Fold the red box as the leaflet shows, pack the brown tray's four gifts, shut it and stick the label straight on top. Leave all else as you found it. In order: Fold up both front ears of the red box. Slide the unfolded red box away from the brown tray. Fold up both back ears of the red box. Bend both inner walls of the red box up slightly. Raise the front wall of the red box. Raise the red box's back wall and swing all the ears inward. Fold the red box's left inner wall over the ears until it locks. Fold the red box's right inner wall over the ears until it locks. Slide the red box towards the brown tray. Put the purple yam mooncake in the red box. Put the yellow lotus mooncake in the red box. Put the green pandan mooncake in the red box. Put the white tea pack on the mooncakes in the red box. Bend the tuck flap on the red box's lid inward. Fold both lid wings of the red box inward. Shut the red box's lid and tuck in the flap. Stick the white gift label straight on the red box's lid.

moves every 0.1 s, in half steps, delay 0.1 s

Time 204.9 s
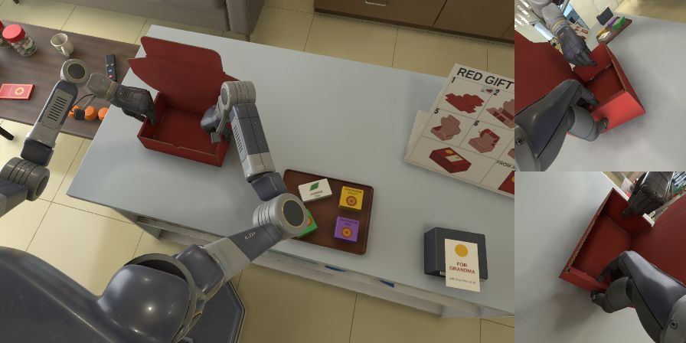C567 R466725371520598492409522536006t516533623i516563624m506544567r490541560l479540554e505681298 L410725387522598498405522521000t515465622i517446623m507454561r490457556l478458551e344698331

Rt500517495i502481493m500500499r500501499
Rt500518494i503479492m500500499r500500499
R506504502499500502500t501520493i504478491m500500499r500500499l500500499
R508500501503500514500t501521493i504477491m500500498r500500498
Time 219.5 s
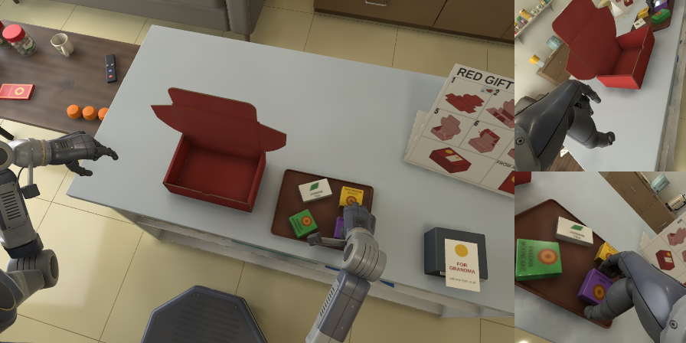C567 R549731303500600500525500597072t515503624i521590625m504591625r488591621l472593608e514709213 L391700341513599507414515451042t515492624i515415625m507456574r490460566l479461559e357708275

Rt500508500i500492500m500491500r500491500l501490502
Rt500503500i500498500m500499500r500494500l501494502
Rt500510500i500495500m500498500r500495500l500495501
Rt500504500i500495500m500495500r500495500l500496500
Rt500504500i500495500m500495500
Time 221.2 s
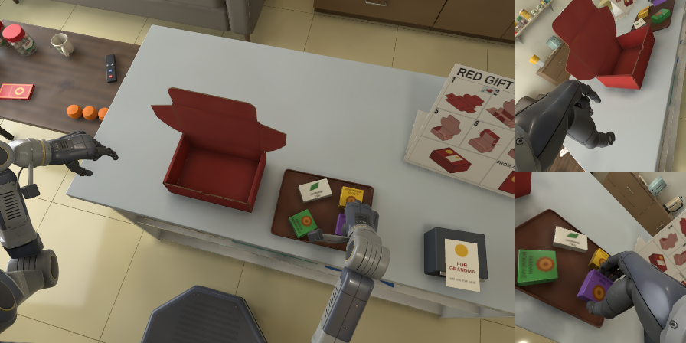C567 R549722304500600500525500597053t515513624i521581625m504581625r487581622l473578609e519707214 L391700341513599507414515451042t515492624i515415625m507456574r490460566l479461559e357708275

R439440526e531482531
R418460535t500511499e517490539
R406476539e509494544
R401486540500502500500e504496546
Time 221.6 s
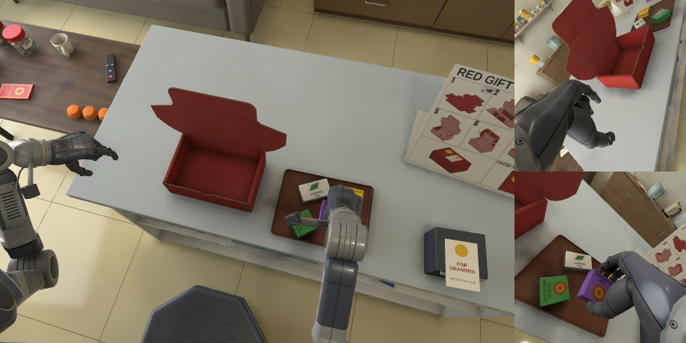C567 R535710310500600500525500597053t515512624i521581626m504581625r487581622l473578609e526703220 L391700341513599507414515451042t515492624i515415625m507456574r490460566l479461559e358708275

R401490540e502494552
R402490538e499492558
R400492537e499490564
R400494539e495488569
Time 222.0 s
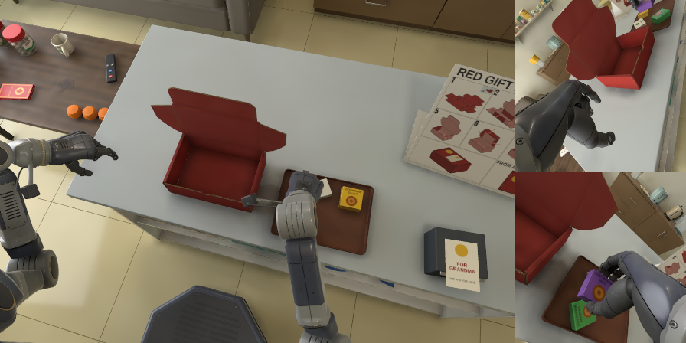C567 R510708320500600500526500597053t515512624i521581626m504581625r487581622l473578609e526701235 L391700341513599507414515451042t515492624i515415625m507456574r490460566l479461559e358708274

R401494540e491486574
R402494538e484482575
R402494538e479480578
R401494540502502501500e473478577
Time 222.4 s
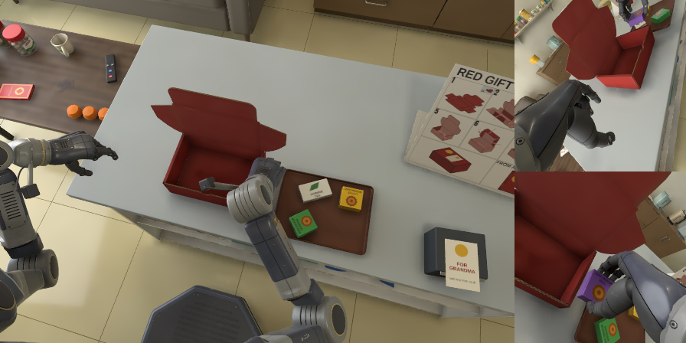C567 R492707328501600499526500597053t515512624i521581626m504581625r487581622l473578609e524698247 L391700341513599507414515451042t515492624i515415625m507456574r490460566l479461559e358708275

R402496538e464476576
R402496538e457474574
R403496540e450472571
R403496540e445472567
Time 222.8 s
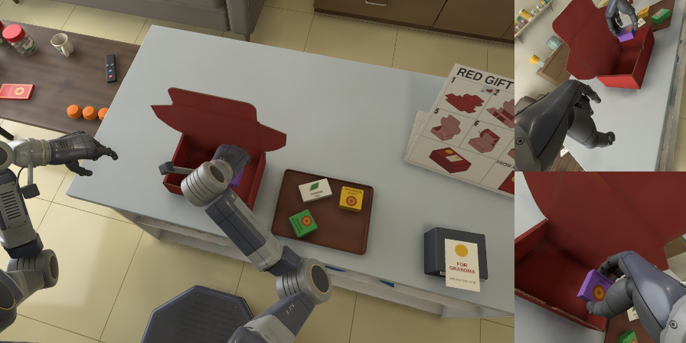C567 R470707337501600500527500596053t515512624i521581626m504581625r487581622l473578609e516693264 L391700341513599507414515451042t515492624i515415625m507456574r490460566l479461559e358708275

R403496540e440470563
R408508540501500503500e440474550
R417530537
R440554528
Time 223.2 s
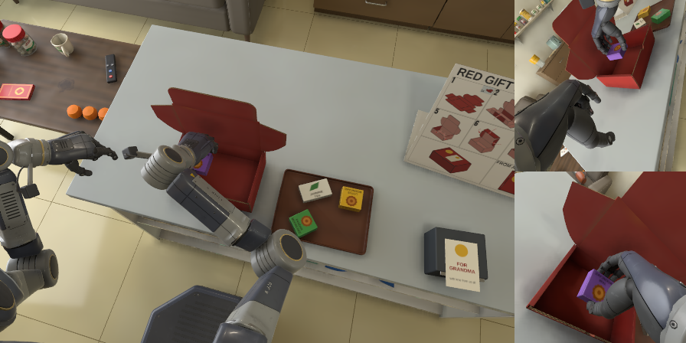C567 R449708347500600499527501596053t515512624i521581626m504581625r487581622l473578609e503687278 L391700341513599507414515451042t515492624i515415625m507456574r490460566l479461559e357708274

R466572517
R486578508
R497574501
R503558499t501511499m499497499r501498499e501516485
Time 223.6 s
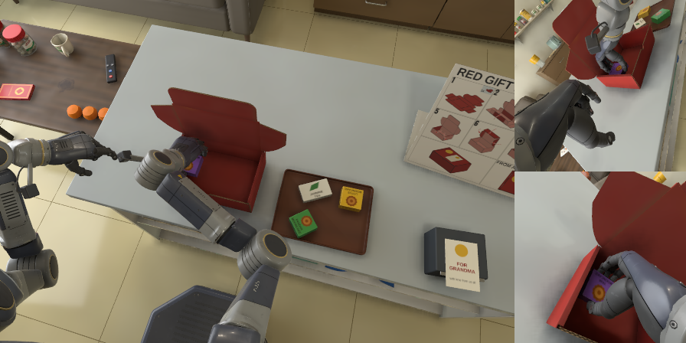C567 R442725350500600499527501596053t515512624i521581626m504581625r487581622l473578609e496690277 L391700341513599507414515451042t515492624i515415625m507456574r490460566l479461559e358708274

R501540496
R503522497
R501508496
hold
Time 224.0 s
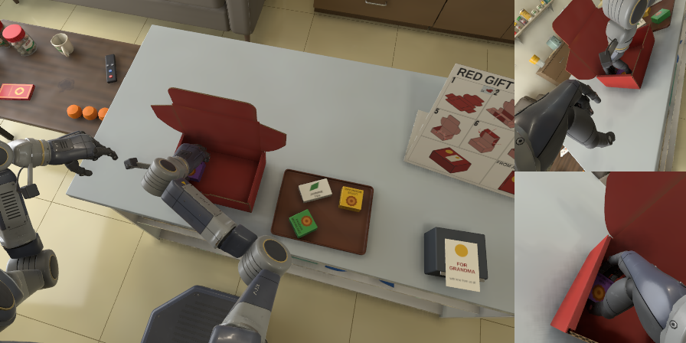C567 R442731350500600500527500596053t516512624i521581626m503581625r488581621l473578609e496692275 L391700341513599507414515451042t515492624i515415625m507456574r490460566l479461559e358708274

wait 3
R503498497
hold
R503498499
hold
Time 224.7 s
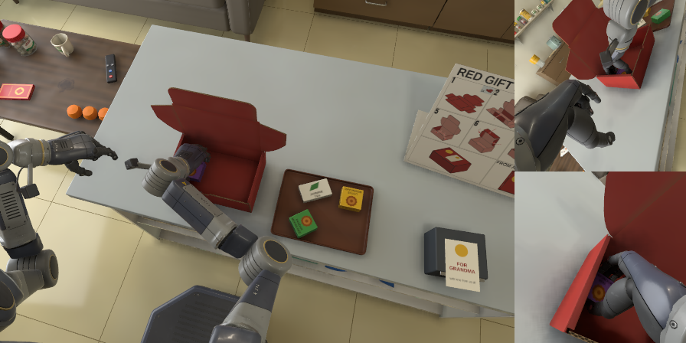C567 R443731350500600500527500596053t516512624i521581626m503581625r488581621l473578609e496692275 L391700341513599507414515451042t515492624i515415625m507456574r490460566l479461559e358708274

L501498498
Rt500509499i500495499m500498500r500499500
Rt500503500i500498500m500499500
Rt500499500i500501500m500501500r500501500l500501500
Rt500498500i500502500m500502500r500502500l500503500
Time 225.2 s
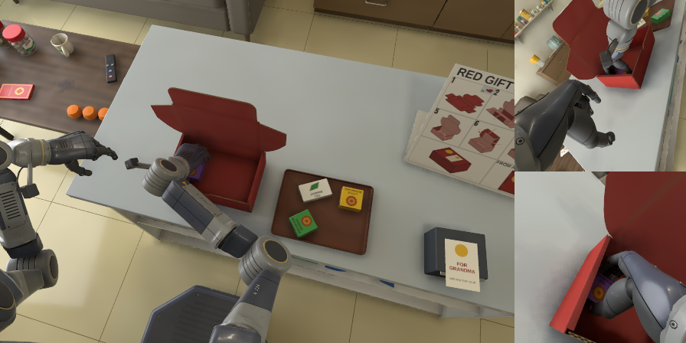C567 R442731350500600500527500596055t516511624i521582626m503582625r488581621l473578609e496692275 L391700341513599507414515451042t515492624i515415625m507456574r490460566l479461559e358708274

Rt500497500i500503500m500504500r500504500l500504500
Rt500496500i500504500m500505500r500505500l500504500
Rt500493500i500507500m500506500r500508500l500511499
Rm500505500
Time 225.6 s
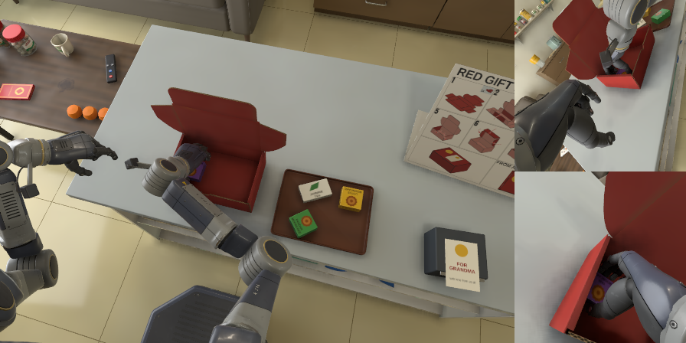C567 R442731350500600500527500596063t516508625i521586626m503586625r488586621l472583610e496692275 L391700341513599507414515451042t515492624i515415625m507456574r490460566l479461559e358708274

Rt499497500l500506499
hold
Rm501500500
hold
R501494496
R501474496
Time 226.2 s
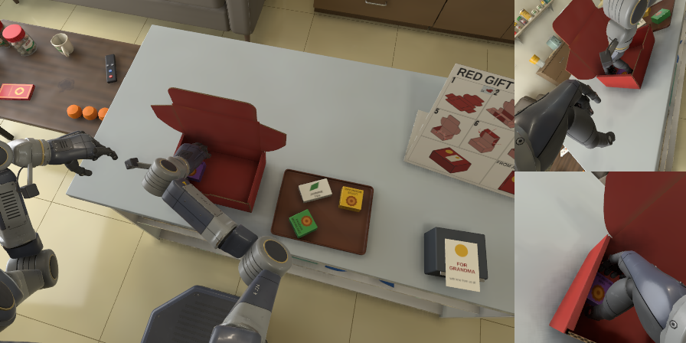C567 R442731350500600500527500596072t515503625i521590626m504590625r488591621l472592608e496692275 L391700341513599507414515451042t515492624i515415625m507456574r490460566l479461559e358708274

R503448497l500501500
R511426494
R519416488e517474517
R538420478
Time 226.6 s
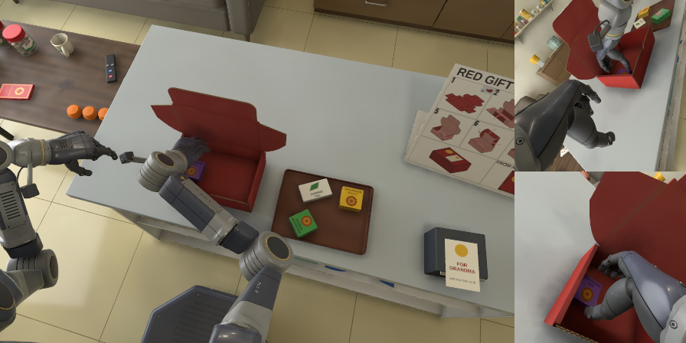C567 R444719350500600500527500596072t515503625i521590626m504590625r488591621l472592608e497690277 L391700341513599507414515451042t515492624i515415625m507456574r490460566l479461559e358708274

R557432468
R575456460
R587480452
R594492450e561524446
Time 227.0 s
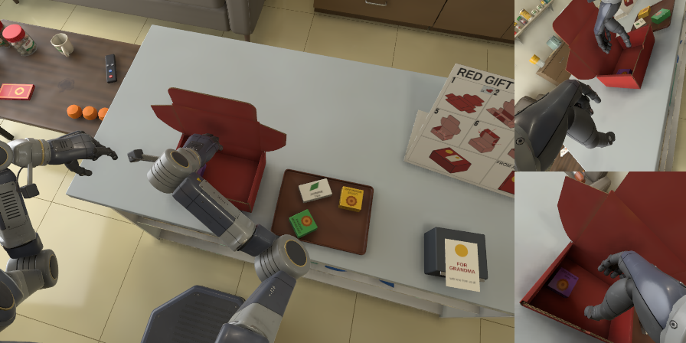C567 R459707341499600500527500596072t515503625i521590626m504590625r488591621l472593608e509690272 L391700341513599507414515451042t515492624i515415625m507456574r490460566l479461559e358708274

R593494452e558522443
R594496455499500497500e549522438
R594496455e543522433
R595496457e538520429
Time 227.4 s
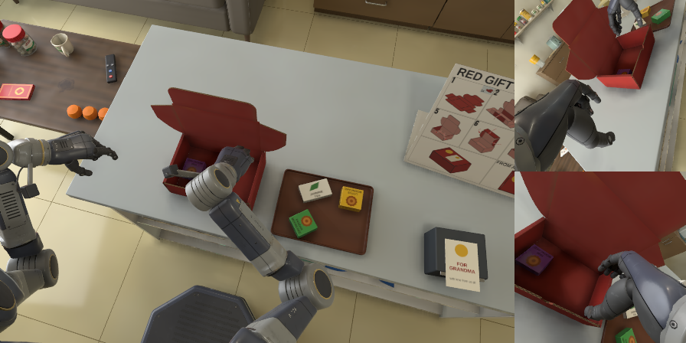C567 R477706333500600500527500596072t515503625i521590626m504590625r488591621l472593608e518694262 L391700341513599507414515451042t515492624i515415625m507456574r490460566l479461559e357708275

R597498460e531518430
R597498464e528514433
R599498469e524510438
R601498476e519504443
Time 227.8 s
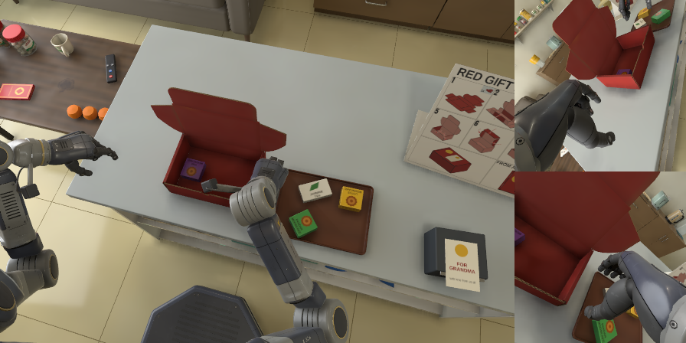C567 R501705324500600500527500596072t515503625i521590626m504590625r488591621l472593608e526699243 L391700341513599507414515451042t515492624i515415625m507456574r490460566l479461559e357708275

R601500483e519500451
R602502490500498500500
R602502496
R602504502
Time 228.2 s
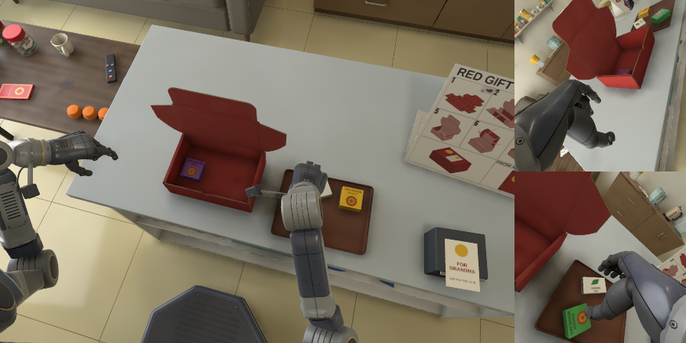C567 R524706322500600500526500597072t515503625i521590626m504590625r488591621l472593608e530699233 L391700341513599507414515451042t515492624i515415625m507456574r490460566l479461559e357708275

R602508507
R602512509500498500500
R599516510e526478495
R586532509
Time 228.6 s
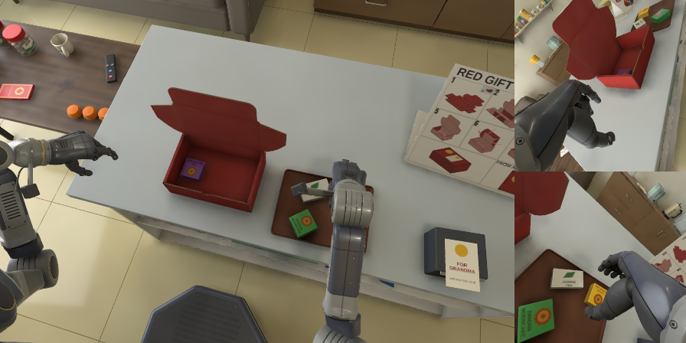C567 R546709324499600500525500597072t515503625i521590626m504590625r488591621l472593608e534695231 L391700341513599507414515451042t515492624i515415625m507456574r490460566l479461559e357708275

R568548507501500498500
R537554503
R511552500
R497532497
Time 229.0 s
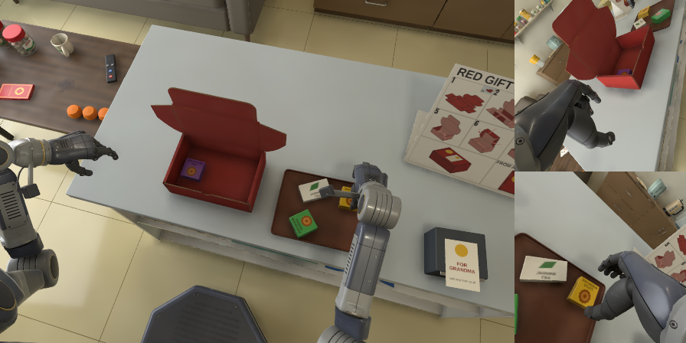C567 R556720325500600500524500597072t515503625i521590626m504590625r488591621l472593608e533696230 L391700341513599507414515451042t515492624i515415625m507456574r490460566l479461559e357708275

R497510497
hold
R498498499
hold
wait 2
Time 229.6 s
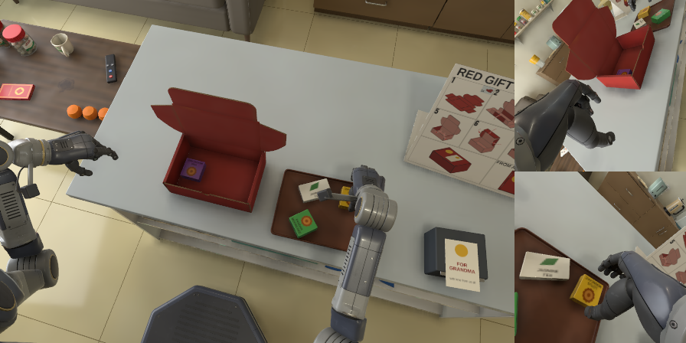C567 R555721325500600500525500597072t515503625i521590626m504590625r488591621l472593608e532697229 L391700341513599507414515451042t515492624i515415625m507456574r490460566l479461559e357708275

R496498499
hold
hold
hold
R501516498
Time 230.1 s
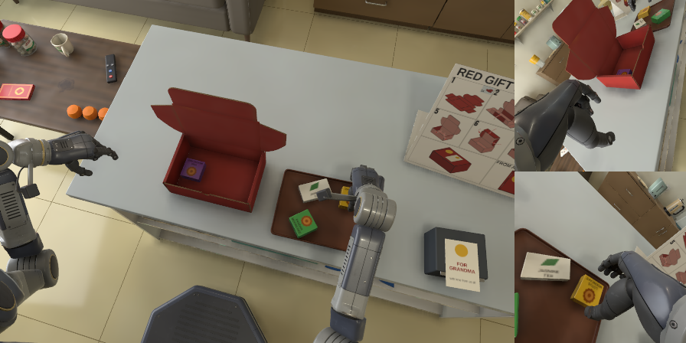C567 R555721325500600500525500597072t515503625i521590626m504590625r488591621l472593608e532697230 L391700341513599507414515451042t515492624i515415625m507456574r490460566l479461559e357708275

R501536498
R499546497
R498542499
R498524499
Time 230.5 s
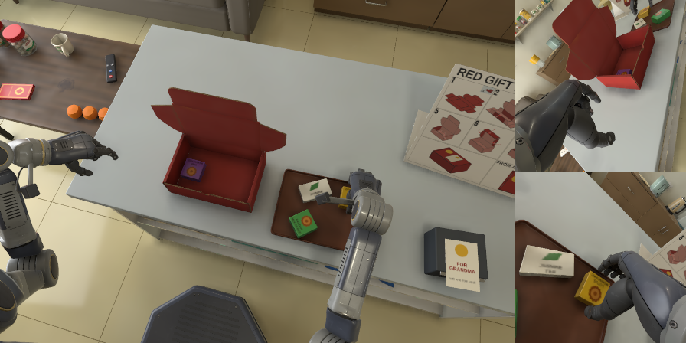C567 R555729325500600500525500597072t515503625i521590626m504590625r488591621l472593608e529700229 L391700341513599507414515451042t515492624i515415625m507456574r490460566l479461559e357708275

R499508497
hold
hold
Rt500504500i500497500m500496500r500495500l500493501
Rt500511500i500489500m500489500r500489500l500492501
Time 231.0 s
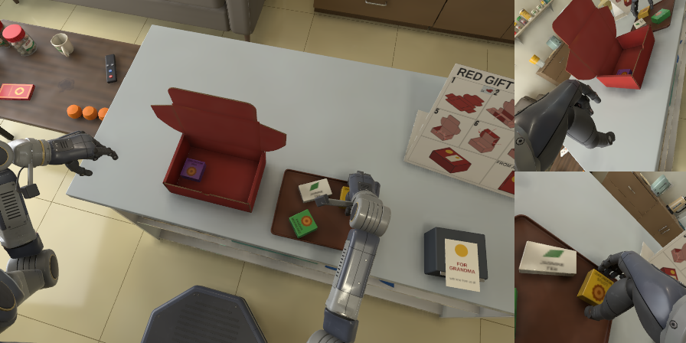C567 R555731325500600500525500597071t515503625i521590626m504590625r488591621l472592608e528701228 L391700341513599507414515451042t515492624i515415625m507456574r490460566l479461559e357708275

Rt500505500i500498500m500499500r500495500l500496501
Rt500501500i500499500m500498500r500498500l500497500
Rt500503500i500496500m500496500r500497500l500496500
Ri500496500m500495500
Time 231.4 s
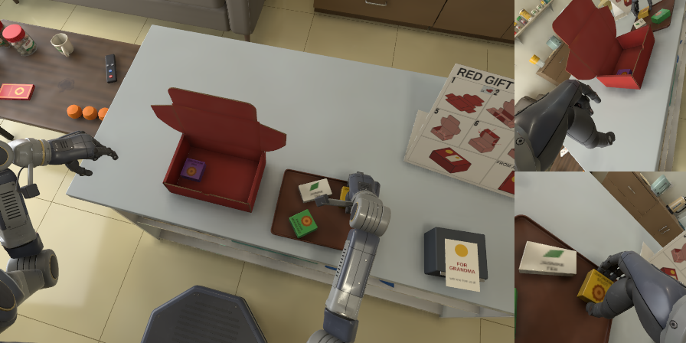C567 R555731325500600500525500597058t515510625i521584626m504583625r488583621l472583609e528701228 L391700341513599507414515451042t515492624i515415625m507456574r490460566l479461559e357708275

Rt500504500i500496500m500496500l500499500
Rt500506500m500499500r500496500l500498500
Rt501515498i500494499m500497499r500499500
Rt501523497i499490499m500495499r500498500
Rt501521497
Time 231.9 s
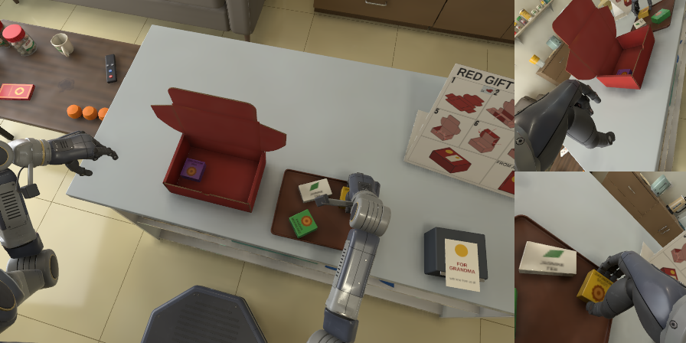C567 R555731325500600500525500597053t516513624i521581625m504581625r488581621l472580609e528701228 L391700341513599507414515451042t515492624i515415625m507456574r490460566l479461559e357708275

Rt500519497i500489499m500493499l500497500
R498494499t500516498i500490499
R498474499t499514498i500491499m500494499e514486503
R498448499t499512498i500492499m500495499e523480507
